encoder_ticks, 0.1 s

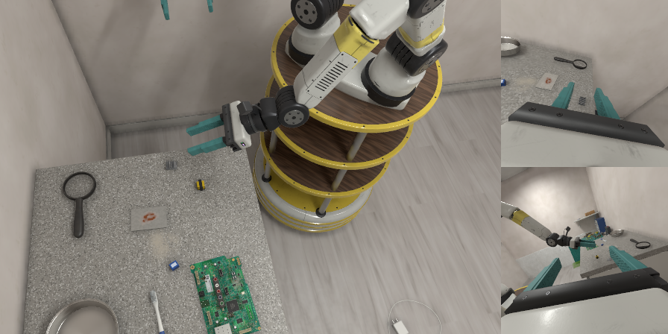R joints 95 24 20 117 56 95 39, 358 -418 241, 72 69 -7, 68 -72 -13, 110. L joints -20 35 2 119 143 34 11, 644 -188 139, 58 -69 -44, -76 -65 2, 48. Camera 1054 195 953, -45 -24 -86, -55 83 6
3128,2319,2275,3383,2680,3130,2486,110,1818,2445,2073,3406,3680,2436,2175,48

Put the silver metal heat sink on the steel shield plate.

3128,2319,2275,3382,2680,3131,2486,110,1788,2523,2061,3345,3695,2418,2153,48
